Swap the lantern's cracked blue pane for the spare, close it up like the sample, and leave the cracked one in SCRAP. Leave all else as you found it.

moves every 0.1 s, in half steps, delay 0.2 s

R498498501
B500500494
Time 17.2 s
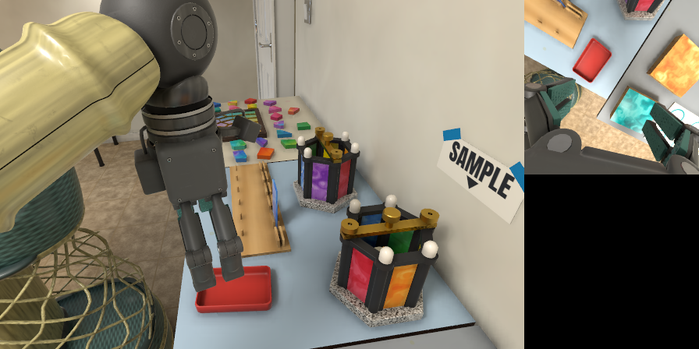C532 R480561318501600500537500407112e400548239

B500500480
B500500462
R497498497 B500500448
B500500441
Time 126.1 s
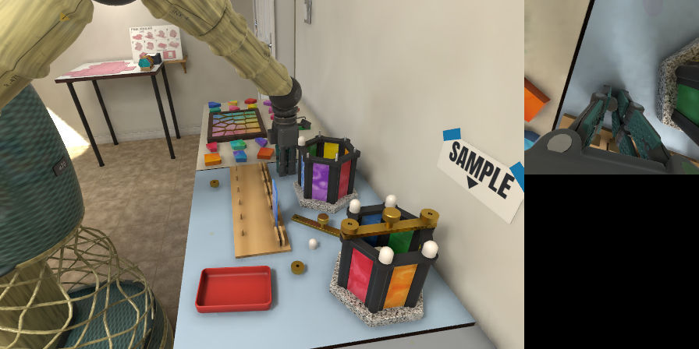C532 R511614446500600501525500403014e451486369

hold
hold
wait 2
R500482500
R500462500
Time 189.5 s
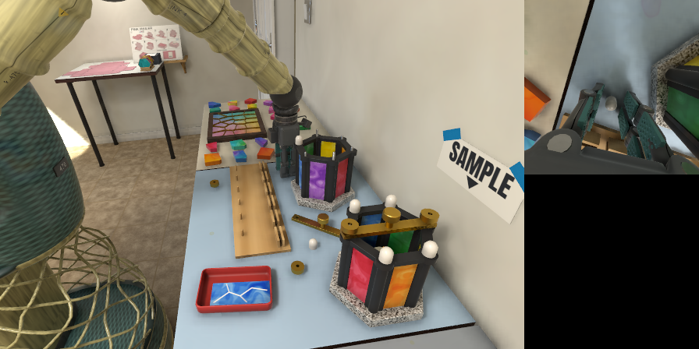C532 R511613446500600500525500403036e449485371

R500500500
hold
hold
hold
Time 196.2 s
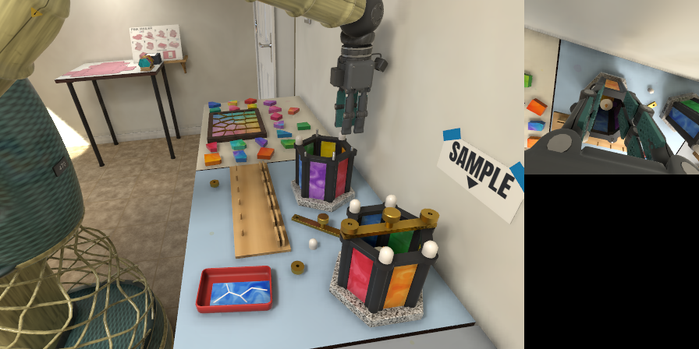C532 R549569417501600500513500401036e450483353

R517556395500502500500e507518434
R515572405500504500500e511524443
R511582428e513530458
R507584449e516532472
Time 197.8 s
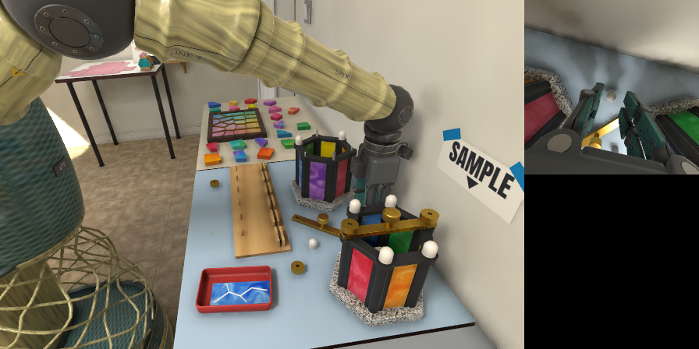C532 R554605385500600500509500400036e457497335

R500514500
R501530502
R501538502
R500534500
R498520501
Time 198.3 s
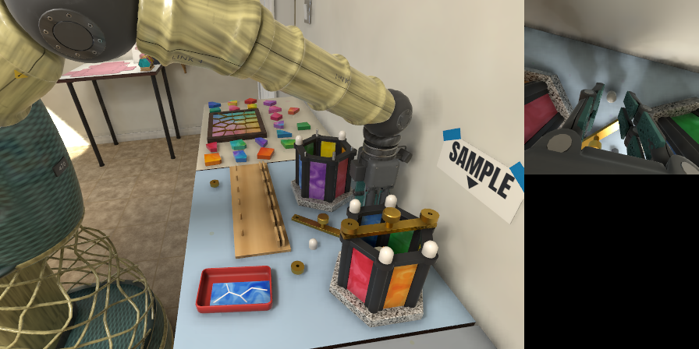C532 R554609385500600500509500400036e458499335

R499506503499500498500
hold
R498498501500500500471
hold
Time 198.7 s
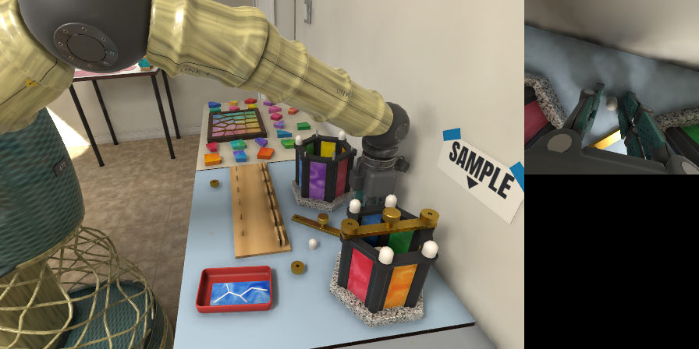C532 R554613385500600500509500400036e459500336

hold
hold
hold
hold
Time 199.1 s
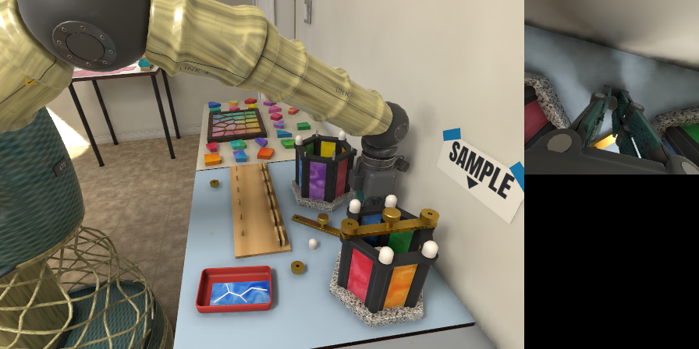C532 R554613385500600500509500400014e459500336

R500482500
R501460502
R499440507e488476496
R496430512e484472498
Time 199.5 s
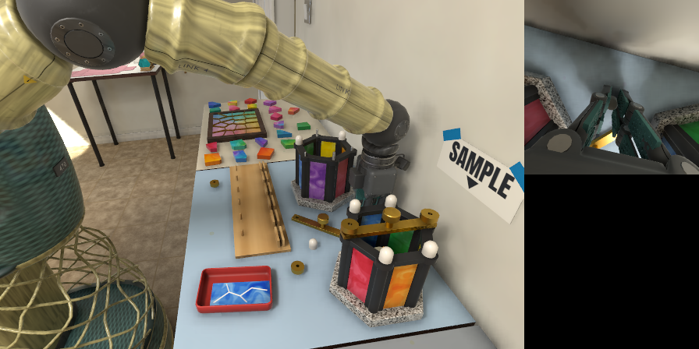C532 R554609385500600500509500400014e458498336

R497422519498498501500e483468505
R495418530
R493412544500498500500
R489408557500498500500
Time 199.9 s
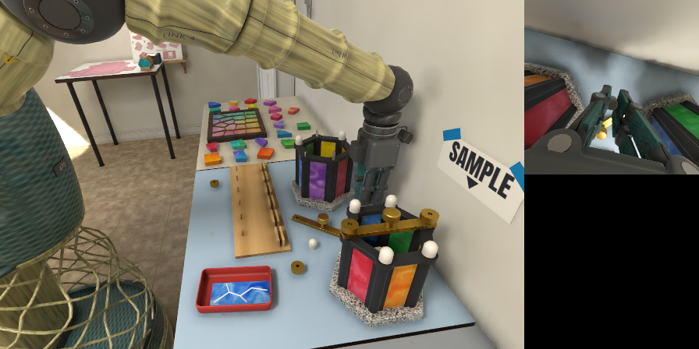C532 R553593389500600500510500400014e454491337

R488412564500498500500
R488424566500498500500e489476535
R491440560500496500500e493486531
R492458549
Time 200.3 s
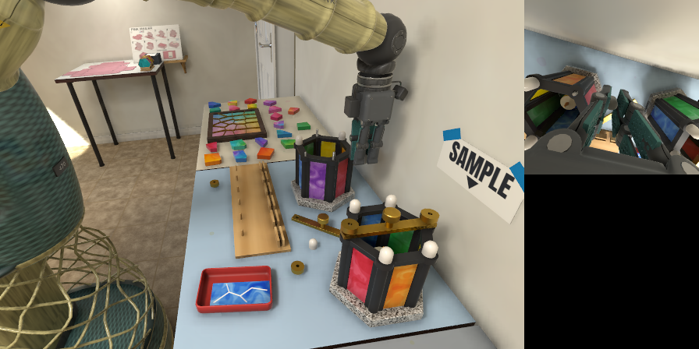C532 R550572404501600500512500401014e450484344

R492476542
R493488540
R495506524
R498518510
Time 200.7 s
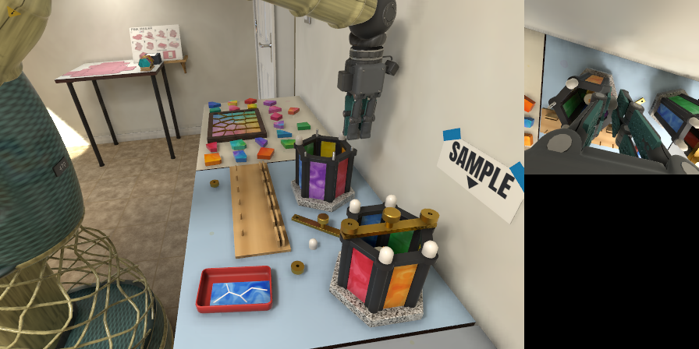C532 R549568412500600500513500401014e449482351

hold
R500504500
hold
hold
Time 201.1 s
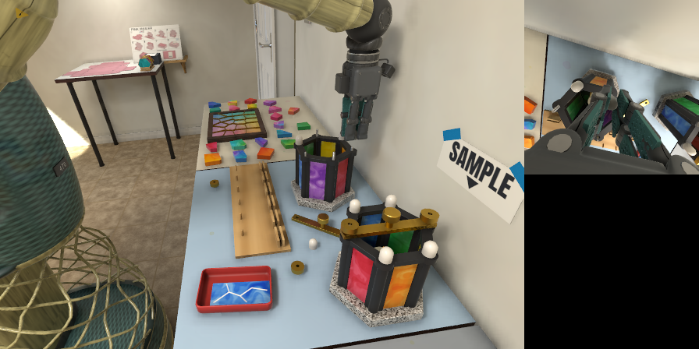C532 R549570413500600500513500401014e450483351

hold
R500500500
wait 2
R500518500
R502534499500498500500
R502534499
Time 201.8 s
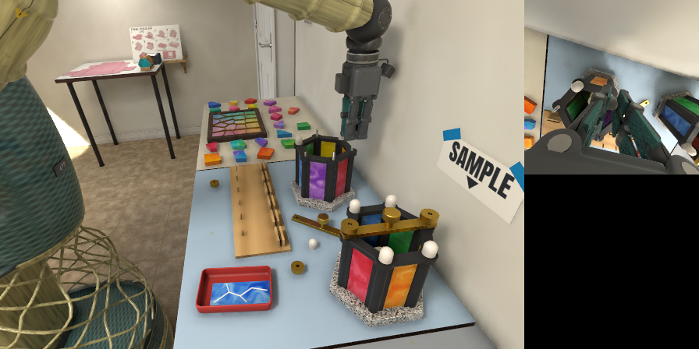C532 R549571413501600500513500401014e450483351

R500520500
R498514501
R500518500
hold
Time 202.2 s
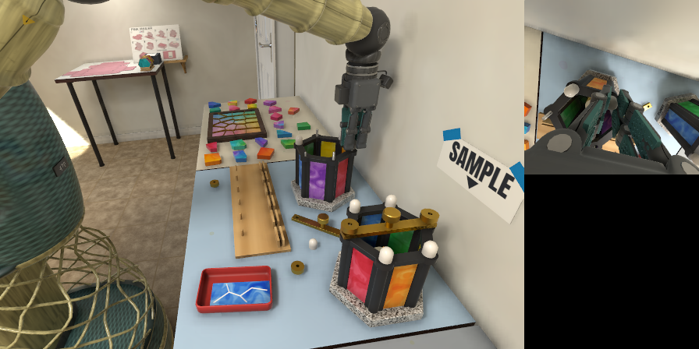C532 R549577413500600500514500401014e451485352

R500506500
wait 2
R500512500
R500518500
R500524500
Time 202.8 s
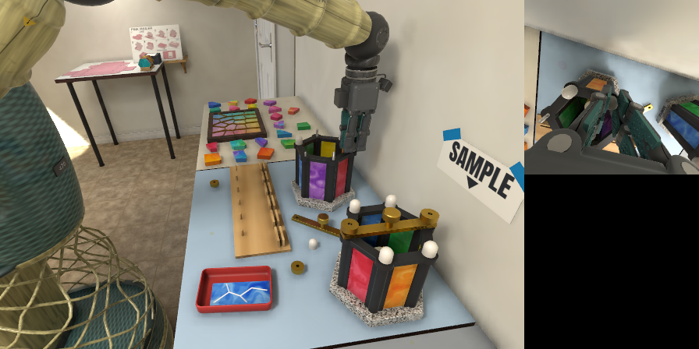C532 R549578413501600500514500401014e451486352

R500528500
R500530500
Re508514494
R500522500
R500514500
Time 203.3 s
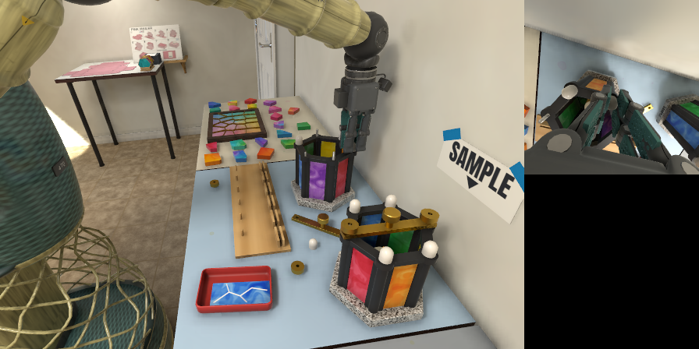C532 R549578413501600500514500401013e452486351

R500506500
R500498500
hold
hold
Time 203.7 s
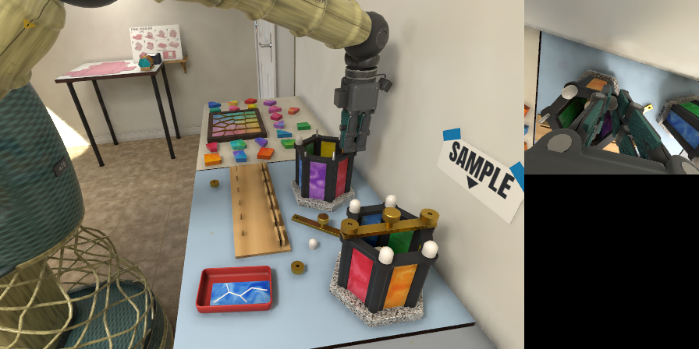C532 R549578413501600500514500401013e452486351

R500496500500500500523
hold
R500498500
hold
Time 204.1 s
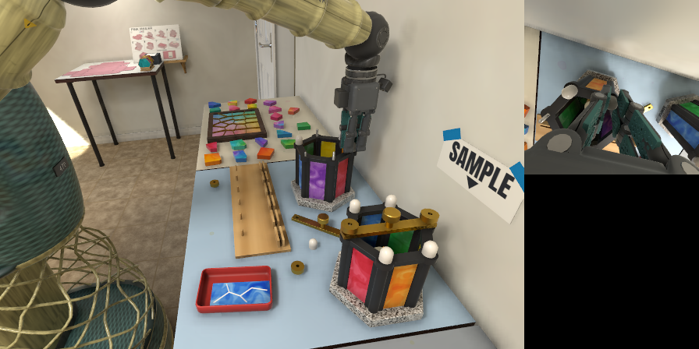C532 R549577413500600500514500401030e452486351

hold
hold
R498480501
R497460499
R491446489500498500500
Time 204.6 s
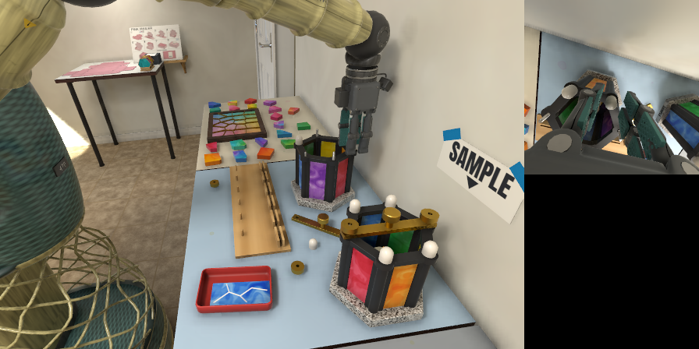C532 R549577413500600500514500401037e451485351

R482448473500494500500
R472462453500490500500
R462478440500484500500e472470434
R452500427499482503500e471476419
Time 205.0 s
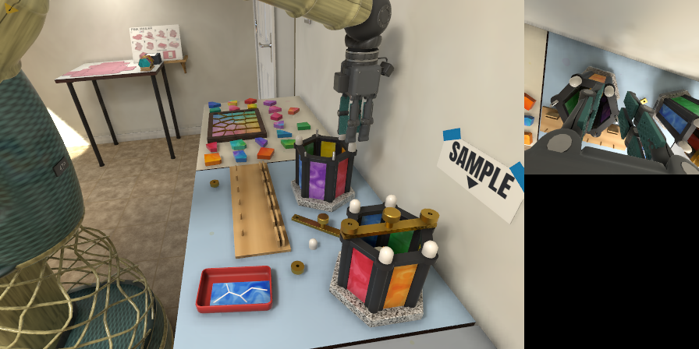C532 R546567409501600500517500401037e446479345

R448520418499484503500e468480414
R447544416500482500500
R447564420500480500500
R451580425501480502500
